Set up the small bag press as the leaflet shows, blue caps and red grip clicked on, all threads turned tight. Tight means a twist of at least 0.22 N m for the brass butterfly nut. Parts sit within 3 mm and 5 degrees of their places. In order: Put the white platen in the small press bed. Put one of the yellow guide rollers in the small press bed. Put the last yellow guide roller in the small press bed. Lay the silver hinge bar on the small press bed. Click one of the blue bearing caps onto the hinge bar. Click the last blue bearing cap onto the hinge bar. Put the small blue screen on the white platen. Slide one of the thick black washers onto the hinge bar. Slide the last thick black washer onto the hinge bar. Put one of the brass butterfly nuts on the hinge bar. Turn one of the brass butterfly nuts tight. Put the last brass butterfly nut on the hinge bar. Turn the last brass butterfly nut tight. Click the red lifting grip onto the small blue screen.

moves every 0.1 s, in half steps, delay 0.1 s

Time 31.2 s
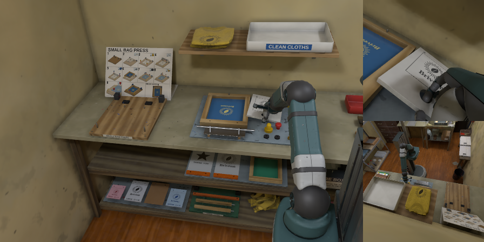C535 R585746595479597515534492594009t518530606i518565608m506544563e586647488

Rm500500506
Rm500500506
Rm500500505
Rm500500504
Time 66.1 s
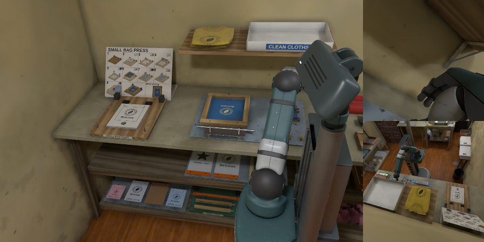C535 R625719619511591541544459580035t515522624i521572626m504572625e579644501

R502554530484500510500
R500552530486500511500
R501542525489500508500
R502532519490500506500
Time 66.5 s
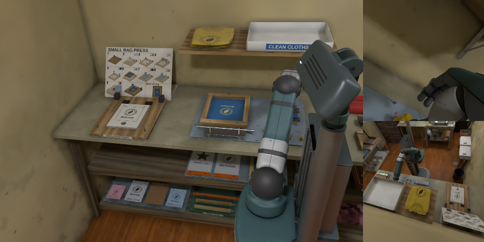C535 R625730625504595531547471583035t515522624i521572626m504572625e581652508

R499516511
hold
R501500498
hold
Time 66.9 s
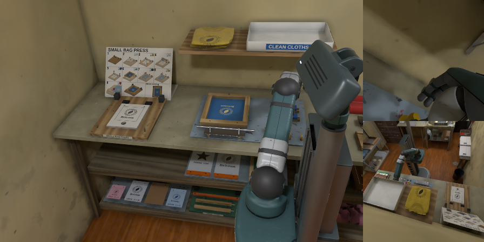C535 R625733627502596528547474584035t515522624i521572626m504572625e582656511

hold
hold
R502516501
R503530499
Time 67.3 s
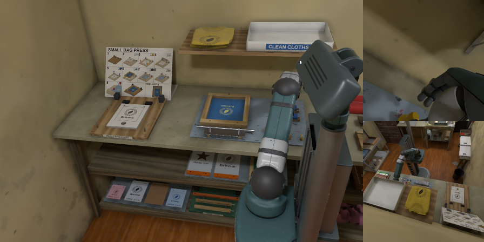C535 R625734627503596528547474584035t515522624i521572626m504572625e582656511

R503534499
R501526498
R500516500
hold
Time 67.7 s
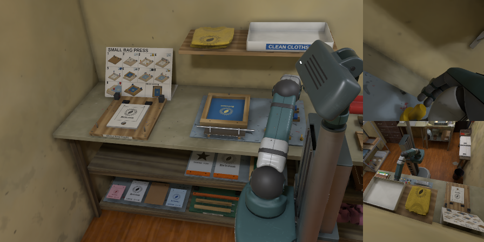C535 R626740626503596528548474584035t515522624i521572626m504572625e583659513

R500500500
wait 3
Rt500505500i500494500m500495500
hold
Ri500493500m500495500
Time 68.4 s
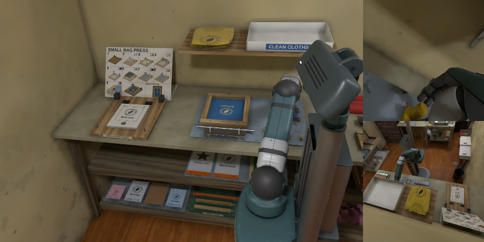C535 R626740626503596528548474584030t515524624i521569626m504570625e583659513

Rt500504500i500493500m500495500
Rt500504500i500494500m500495500
Ri500493499m500495500
Rt500501500m500495500
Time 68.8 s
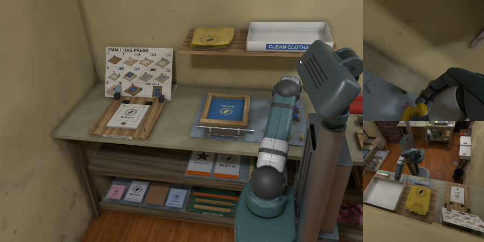C535 R626740626503596528548474584019t515529624i521562626m504563625e583659513

Rt500499500i500499499m500495500
Rm500495500
Rt500502500i500499500m500499500
Rt501508498i500495499m500499499
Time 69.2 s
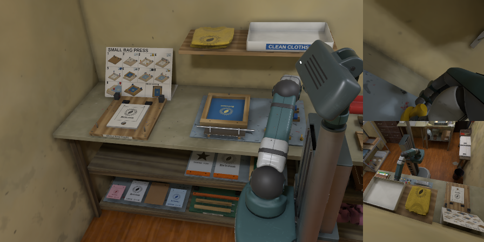C535 R626740626503596528548474584017t515527625i521561625m504559626e583659513

Rt501512497i499492498m500498498
R500490500502500501500m500497498
R500472500m500496499
R496448498503500499500
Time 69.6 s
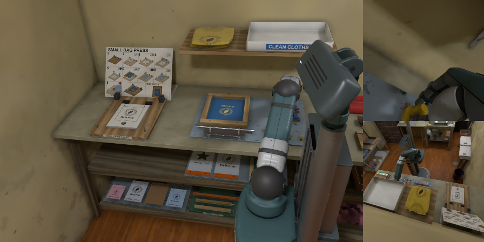C535 R626739627503596528548474584014t515530624i521559625m504559625e583659513

R488428496503498499500m501496499
R463428488503496499500
R430446479503492499500
R405466471503488499500
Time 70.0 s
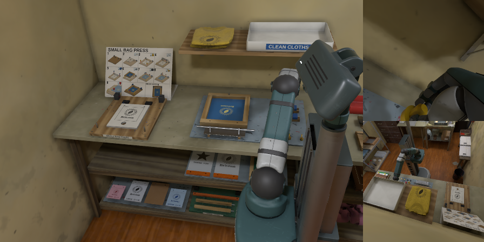C535 R620726625503595530546472584014t515530624i521559625m504559626e580652508

R394478470501486498500
R394482470500484500500t500512497i500493498m500496498
R394482470500484500500t500513497i500492498
R392482469500484500500t501515496i500491497m500495498
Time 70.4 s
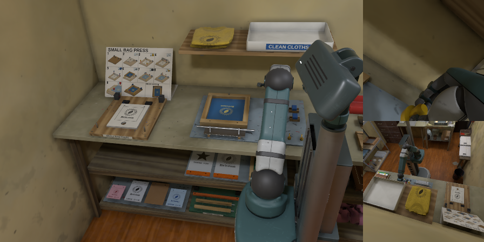C535 R599721619500595532537470588014t515530624i521558625m504559625e571641501

R394484465500484500500
R395488459500484500500i499492497
R397492451500484500500
R400496446500484500500t501513497i499493498
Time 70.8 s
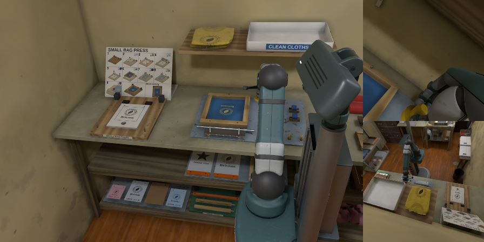C535 R578718611497595532526470592013t515530624i521558625m504559625e563633493

R402500442500484500500t501515496i499492497
R404500441500484500500
R404500441500482500500
R406500438500482500500m500495497
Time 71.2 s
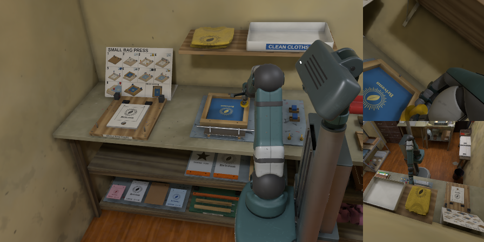C535 R558718598494594532515469594013t515530624i521558625m504559626e557627483

R409500433500482500500
R415498425500482500500
R420500420500482500500
R424500420500482500500
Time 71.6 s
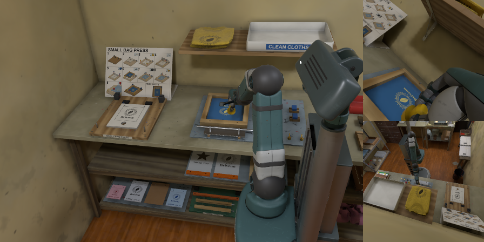C535 R540718584491594532503468595013t515530624i521558625m504559625e553623472

R431500424499484502500
R440500433499486502500
R448500444500486500500
R458500456500488500500
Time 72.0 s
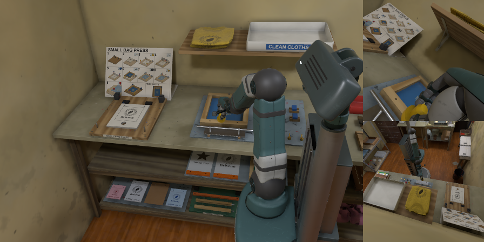C535 R527718569487594531492467594013t515530624i521558625m504559625e552620461

R467500465500490500500t501512496i500494498m501496499
R478500477t501510497i500495498m501497499
R488500489
hold
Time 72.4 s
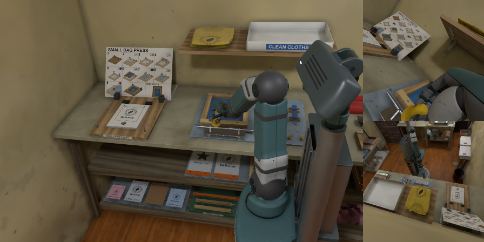C535 R521718562485594531486467593014t515530624i521558625m504559625e552620456

hold
hold
R497500501500500500500 B502500499
B509500499
B520500500
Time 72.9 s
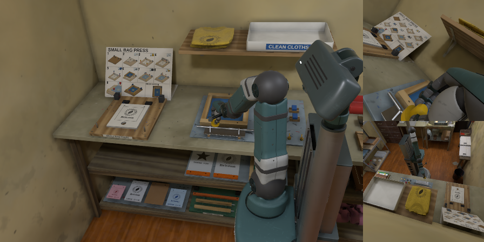C535 R520718562485594531486467593014t515530624i521558625m504559625e552620456

R497500501 B532500501
B543500501
R500500500 B551500501
B558500501
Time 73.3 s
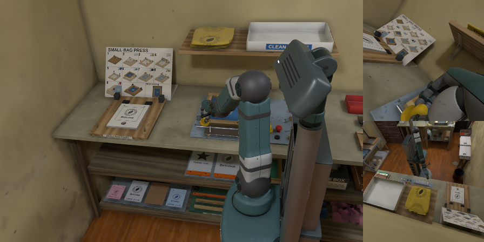C535 R506718566485594531486467593014t515530624i521558625m504559625e540620459

B563500501
B568500501
B569500501
B570500501
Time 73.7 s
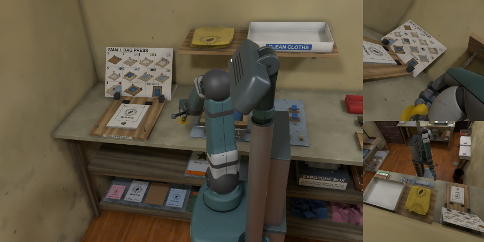C535 R480718572485594531486467593014t515530624i521558625m504559625e515620465

B567500501
B564500501
B558500501
B551500500
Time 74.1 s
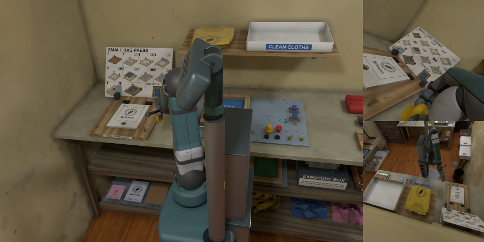C535 R452718578485594531486467593014t515530624i521558625m504559625e488620471

B542500500
B532500500
B521500501
B510500500
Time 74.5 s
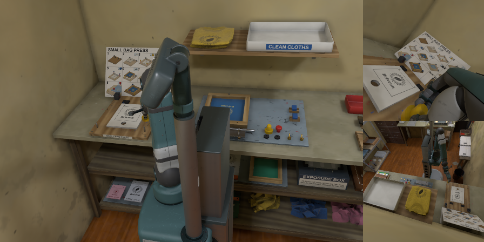C535 R436718582485594531486467593014t515530624i521558625m504559625e470620476

hold
hold
hold
hold
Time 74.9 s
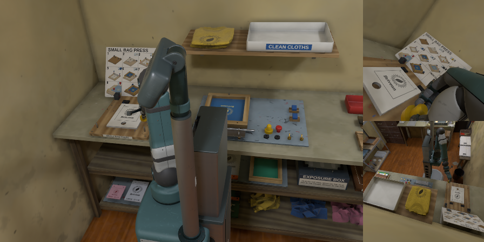C535 R435718582485594531486467593014t515530624i521558625m504559625e467620476

R495508504495498497500
R493516510488496494500
R488526514481496493500
R488530514481496493500
